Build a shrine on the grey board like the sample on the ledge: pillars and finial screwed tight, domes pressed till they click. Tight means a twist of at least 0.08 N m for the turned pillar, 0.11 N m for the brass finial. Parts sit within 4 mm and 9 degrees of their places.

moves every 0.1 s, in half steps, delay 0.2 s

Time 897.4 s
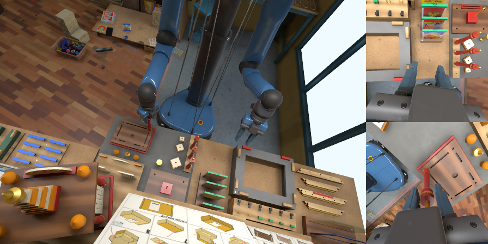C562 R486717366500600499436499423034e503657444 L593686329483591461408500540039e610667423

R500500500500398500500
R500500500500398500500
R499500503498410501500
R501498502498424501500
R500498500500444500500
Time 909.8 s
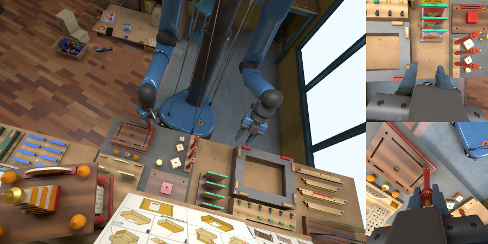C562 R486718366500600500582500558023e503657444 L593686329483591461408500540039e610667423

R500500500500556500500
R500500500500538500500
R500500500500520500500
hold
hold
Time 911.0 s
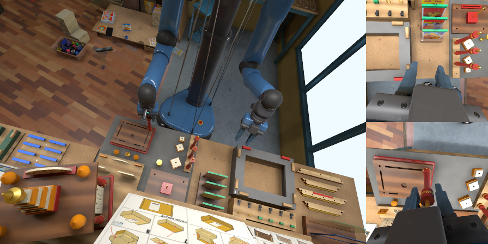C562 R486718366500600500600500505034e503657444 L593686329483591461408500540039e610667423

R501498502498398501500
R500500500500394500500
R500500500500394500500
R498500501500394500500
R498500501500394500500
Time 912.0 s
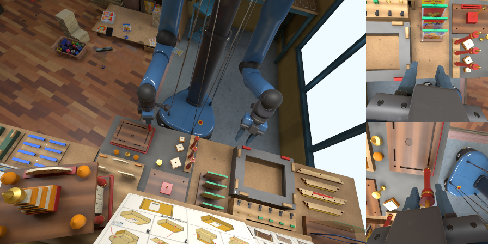C562 R486718366501600499481501598034e503657444 L593686329483591461408500540039e610667423

R500500500500394500500
R500500500500394500500
R500498500500394500500
R501498502501394502500
R500500500501394502500
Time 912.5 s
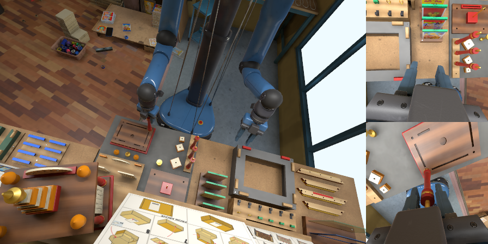C562 R486718366500600499407501536034e503657444 L593686329483591461408500540039e610667423

R500500500500396500500
R500498500500408500500
R500500500498422501500
R500500500498444501500
R499500503500464500500
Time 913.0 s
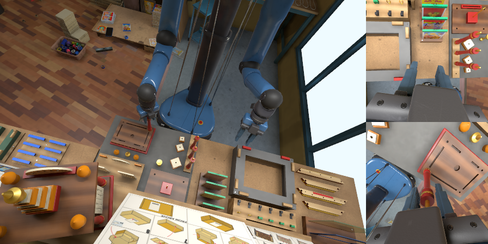C562 R486718366500600500418500443034e503657444 L593686329483591461408500540039e610667423

R501498502500480500500
R500500500
R500500500
R500500500500500500466
hold
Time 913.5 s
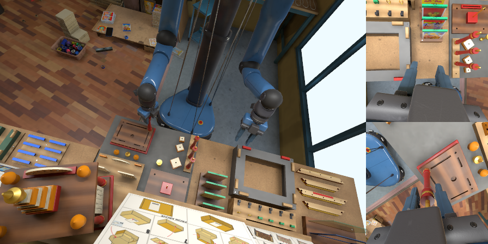C562 R486718366500600499440499420034e503657444 L593686329483591461408500540039e610667423

hold
hold
hold
hold
R500498500500504500500
R500498500500536500500
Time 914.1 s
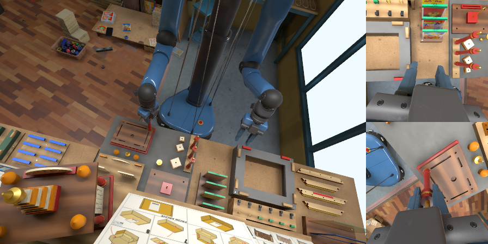C562 R486718366500600499440499420023e503657444 L593686329483591461408500540039e610667423

R500498500500574500500
R500498500500596500500
R500498500502600499500
R500498500501600497500
R501498502499602498500
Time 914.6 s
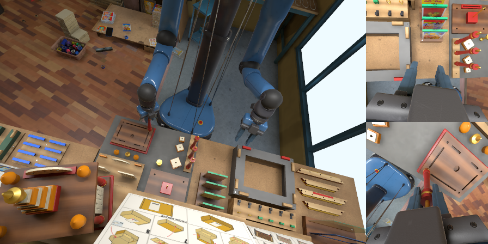C562 R486718366500600499410499457023e503657444 L593686329483591461408500540039e610667423

R500498500499602498500
R500498500499602498500
R501498502499600498500
R500498500499600498500
R500498500499602498500
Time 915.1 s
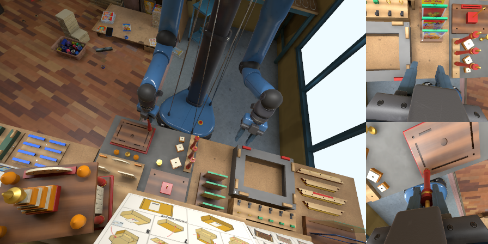C562 R486718366500600499413500550023e503657444 L593686328483591461408500540039e610667423

R500500500499602498500
R500500500499600498500
R500500500499600498500
R500500500499580498500
R500498500499556498500
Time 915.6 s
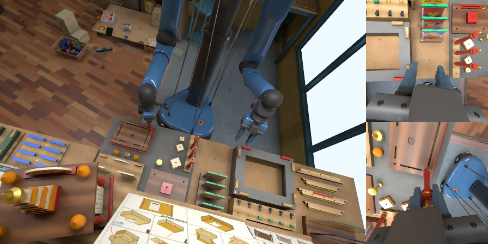C562 R486718366500600500491500600023e503657444 L593686329483591461408500540039e610667423

R500498500499544498500
R500498500499542498500
R500498500500542500500
R500498500500542500500
R500498500500542500500
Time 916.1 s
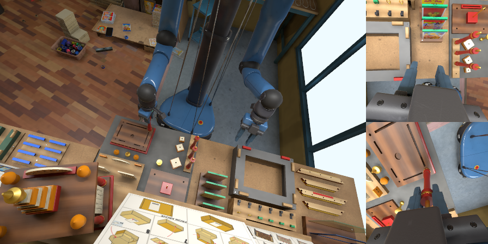C562 R486718366500600500546500589023e503657444 L593686328483591461408500540039e610667423

R500498500500542500500
R500500500500542500500
R500500500500540500500
R500500500500528500500
hold
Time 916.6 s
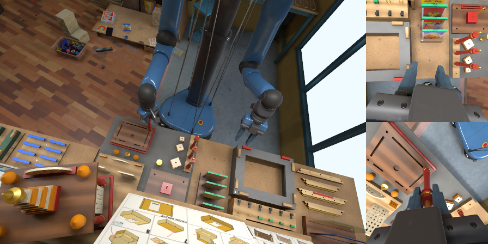C562 R486718366500600500577500564023e503657444 L593686329483591461408500540039e610667423

hold
R500500500500502500513
hold
hold
hold
hold
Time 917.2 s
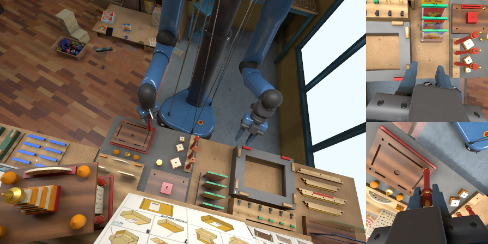C562 R486718366500600500584500555023e503657444 L593686329483591461408500540039e610667423

hold
R500498500
R501488502
R501478502
R500468500
R500458500
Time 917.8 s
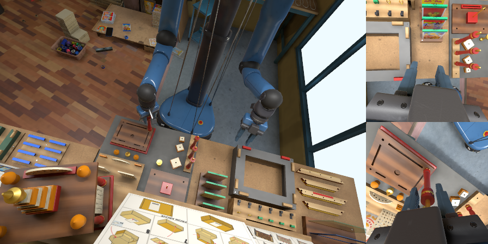C562 R486717366500600500584500554036e503657444 L593686329483591461408500540039e610667423

R501460502500496500500
R504468502500492500500
R509472503500482500500
R516470506500472500500
R521474510498468501500
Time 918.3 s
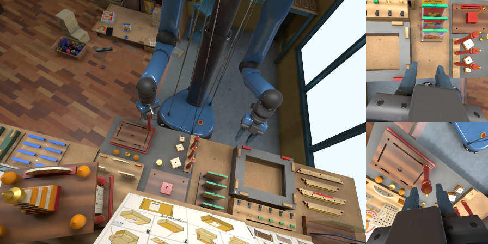C562 R487708366500600499582500557036e503657444 L593686329483591461408500540039e610667423

R528480513498466501503
R533488517500464500500
R536492517500462500500
R541498521502464499500
R543500524502464499500
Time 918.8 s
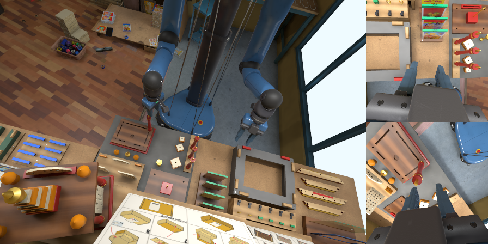C562 R492702368500600498564501577036e506659447 L593686329483591461408500540039e610667423

R544502526500464500500
R541502525500464500500
R540502524502468499500
R535502520502472499500
R524502515500478500500
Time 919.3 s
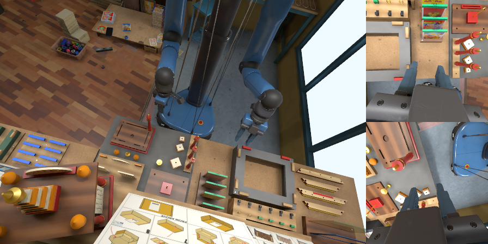C562 R505701375500600499530501595039e510662453 L593686329483591461408500540039e610667423

R514500510500486500500
R508500504
hold
hold
hold
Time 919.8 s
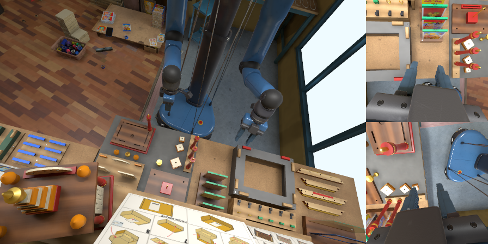C562 R511702379500600499513501599039e512664456 L593686329483591461408500540039e610667423

B502499501
B506497503
B511495506
B515493508
B520491510
B524488512
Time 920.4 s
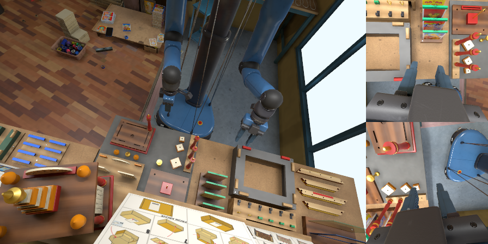C562 R510702377500600499513501599039e511664454 L593686328483591461408500539039e608667422

B528487514
R497500499 B530486515
B532485517
B534484518
B535484518
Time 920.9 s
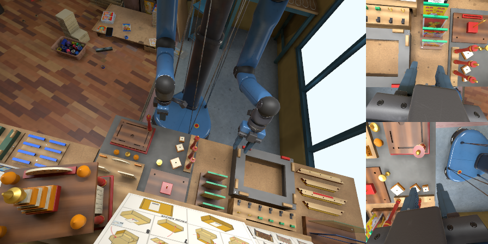C562 R504702363501600499508501600039e501664441 L589686318486591460406500535039e600667414

B535484518
B534485518
B533485517
B531485516
B528487514
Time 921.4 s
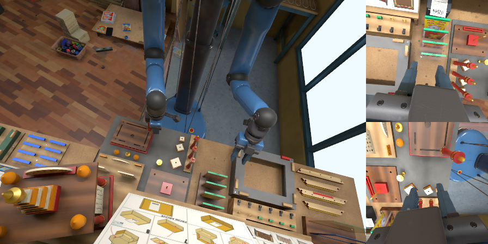C562 R497702345501600500501500600039e489664422 L585686306488591460404500528039e590667402

B525489513
B521490511
B517491509
B513494506
B508497504
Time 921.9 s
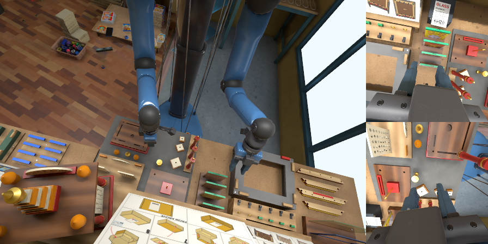C562 R492702330501600500496500600039e480664407 L583687295491591459403500523039e582667392

hold
hold
hold
hold
hold
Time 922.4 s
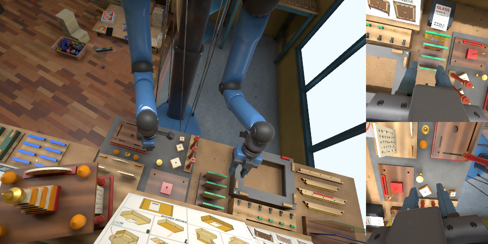C562 R492702326501600500494500600039e478664403 L582687293491591459402500521039e580667389

hold
hold
hold
hold
hold
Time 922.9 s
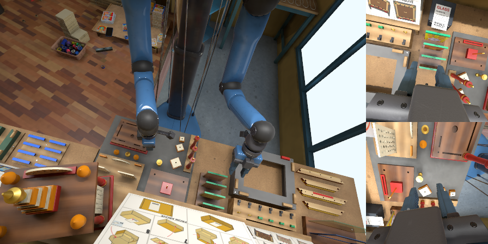C562 R492702326501600500494500600039e478664403 L582686293491591459402500522039e580667389

R506500501500494500500
R510500501500486500500
R517502501500478500500
R524502501500470500500
R529502500500464500500
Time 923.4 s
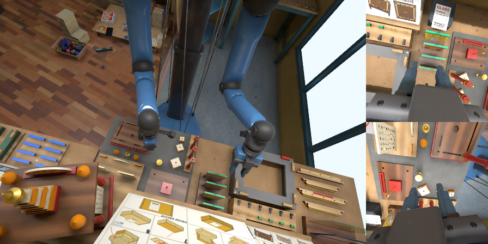C562 R493702326501600500489501599039e479664403 L582686293491591459402500521039e580667389

R529502500500464500500
R530502502497464499500
R530502502497462499500
R528502503500462500500
R528500503500464500500
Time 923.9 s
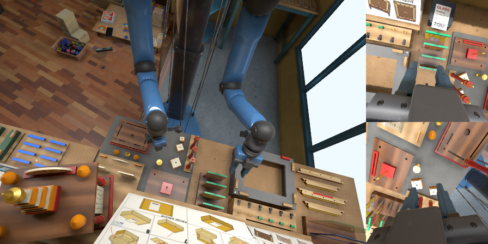C562 R500703326501600499458501591039e481663402 L582686293491591459402500521039e580667389

R530500502500464500500
R530500502500464500500
R530500502500464500500
R531500503500464500500
R529500504500464500500
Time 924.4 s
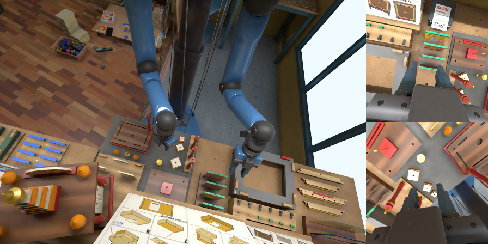C562 R508703327501600499432501573039e484663401 L582686293491591459402500521039e580667389

R529500504499462498500
R530500502499462498500
R530500502500464500500
R528500503500464500500
R528500503500464500500
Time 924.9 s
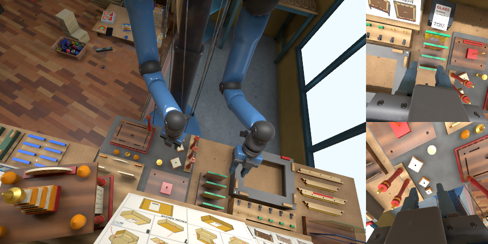C562 R516703328501600499410502544039e487662401 L582686293491591459402500521039e580667389

R528500503500464500500
R528500503500464500500
R528500503500464500500
R528500503500464500500
R527502504500464500500
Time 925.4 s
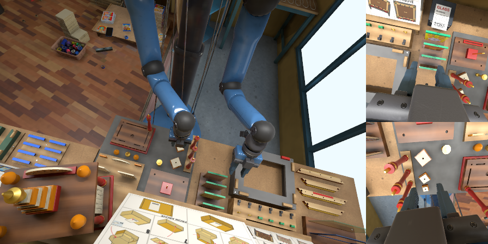C562 R525704328501600500400501507039e491660399 L582686293491591459402500521039e580667389

R526502502500462500500
R527502501500462500500
R526504502500464500500
R524504501500464500500
R524504501498464501500
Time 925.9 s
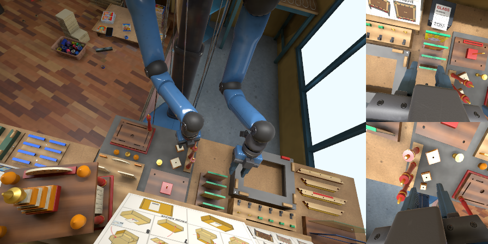C562 R532704329501600500404501472039e494659398 L582686293491591459402500521039e580667389

R524506501498464501500
R522508500500464500500
R521508498500464500500
R522510500500462500500
R522512500500462500500
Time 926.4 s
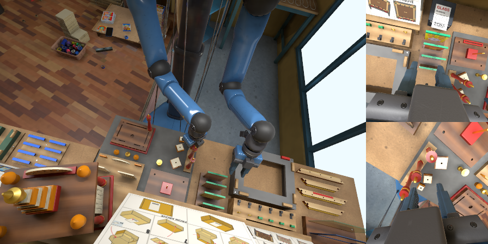C562 R539706329500600500420500441039e497657396 L582686293491591459402500521039e580667389

R521514498500464500500
R518516498500468500500
R515518497499472498500
R511516498499480498500
R504514499500490500500
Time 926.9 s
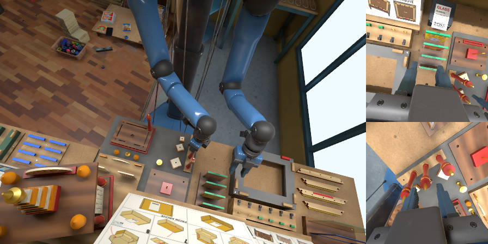C562 R545710328500600500445500417039e501655395 L582686293491591459402500521039e580667389

hold
hold
hold
hold
R500508500
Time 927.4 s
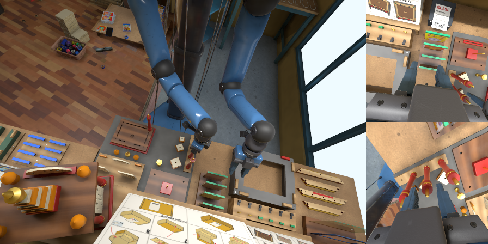C562 R546713328500600500453500412039e501655394 L582686293491591459402500521039e580667389

R500518500
R498526501
R498532501
R499528503
R500518500
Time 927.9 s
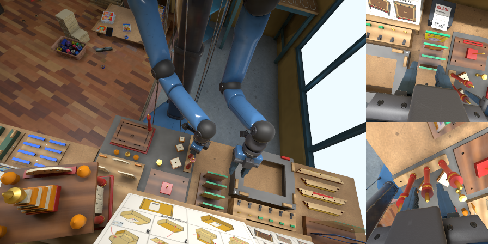C562 R546717328500600500453500412039e501655394 L582686293491591459402500521039e580667389

R500508500
R500502500
R501500502500498500461
hold
hold
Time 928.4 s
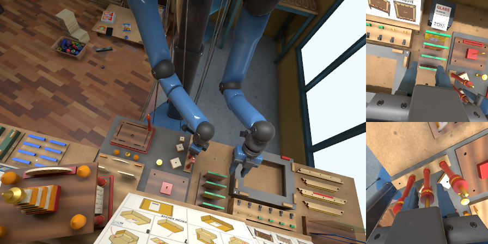C562 R546721328500600500453500412039e501654394 L582686293491591459402500521039e580667389

hold
hold
hold
R500498500
R500488500
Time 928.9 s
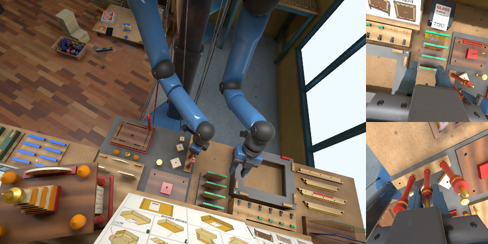C562 R546721328500600500453500411023e502654394 L582686293491591459402500521039e580667389

R498478501
R494476502
R489480505500496500500
R473484511500490500500
R453486517500484500500
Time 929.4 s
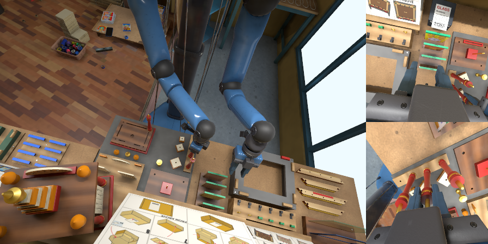C562 R545717328500600500454500411023e501655395 L582686293491591459402500521039e580667389

R431488522500476500500
R413488529498470501500
R404488533498466501500
R402490537501464502500
R402492537501464502500
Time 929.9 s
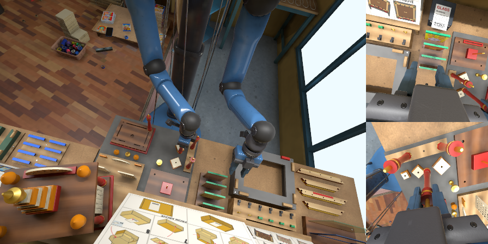C562 R528713334501600499474499403023e492662403 L582686293491591459402500522039e580667389

R402492537501464502500
R403492538501464502500
R404494540501464502500
R404496543499464503500
R403496546498464501500
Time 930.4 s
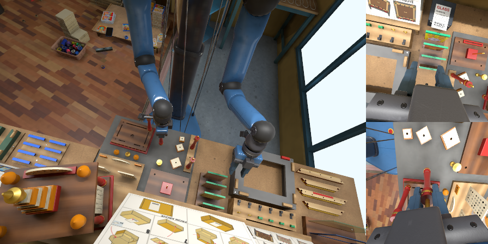C562 R504711344501600500505499400023e479668418 L582686293491591459402500522039e580667389

R404496547500464500500
R407498548501464502500
R408502549501464502500
R410502553501464502500
R411504554499464503500
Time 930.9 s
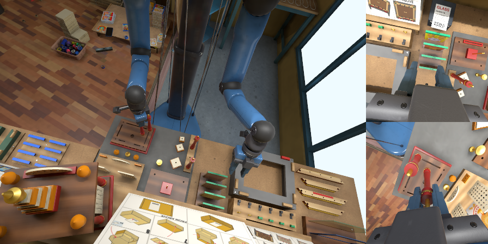C562 R475710358501600499542499409023e473670434 L582686293491591459402500522039e580667389

R416506554499466503500
R427506549501470502500
R441506542501476502500
R457508529501482502500
R470510520501488502500
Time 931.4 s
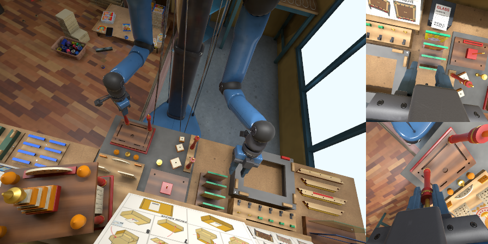C562 R453711372501600499568499426023e475670446 L582686293491591459402500522039e580667389

R485512510
R495514503500498500500
R500510500
hold
hold
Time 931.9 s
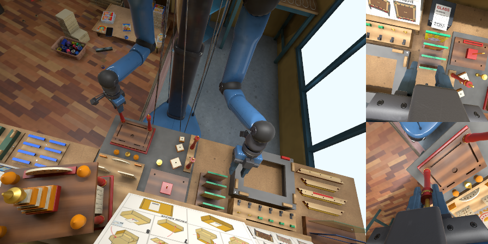C562 R448714376501600500573499432023e478670449 L582686293491591459402500521039e580667389

hold
R498500501
R496502501
R496504501
R497506499
R500510500499500503500
R502510499
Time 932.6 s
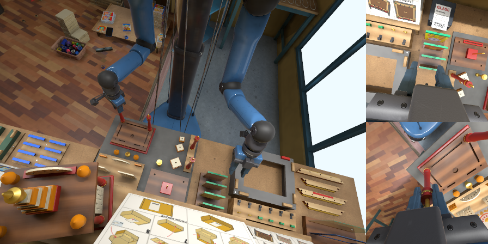C562 R447715376501600500573499432023e478670449 L582686293491591459402500521039e580667389

R502508499
R500506500501500502500
hold
hold
hold
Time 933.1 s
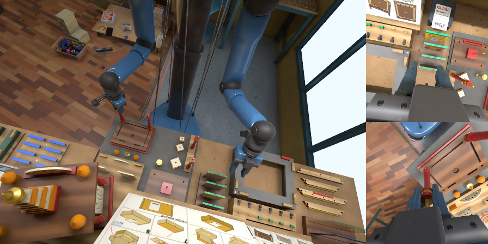C562 R448716376499600500573500432023e478670449 L583686293491591459402500521039e580667389

R500506500501546502500
R500506500500590500500
R500506500500606500500
R500506500500608500500
R498506501498608501500
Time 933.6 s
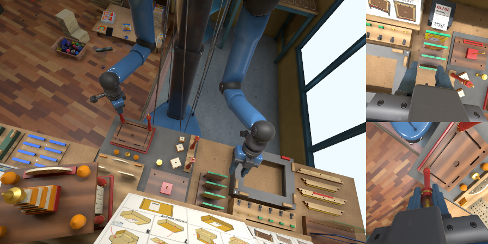C562 R448716376499600500547500412023e478670449 L583686293491591459402500522039e580667389

R498506501498608501500
R500506500500606500500
R500506500500608500500
R499506503498608501500
R499506503498608501500
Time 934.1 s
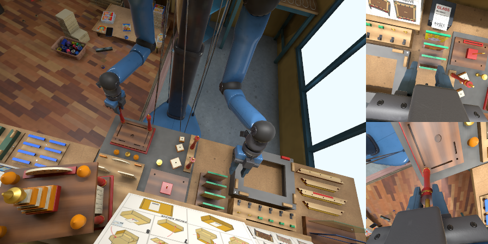C562 R448716376499600500450500413023e477670449 L583686293491591459402500521039e580667389

R501506502498608501500
R501506502498608501500
R499506503498608501500
R499506503498608501500
R501506502498608501500
